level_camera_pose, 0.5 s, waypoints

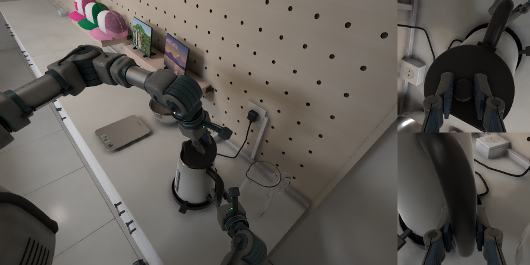R 100 634 375, -24 38 90, 97 -1 26, 22. L 40 470 440, 27 94 21, -54 33 -78, 23. Camera 757, 4 69 72, 100 -5 0
R525658344476538590597499526022 L510618360527594521446533422023

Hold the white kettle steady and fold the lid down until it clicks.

R525658344476538589597500526000 L505625366529595511455523414018
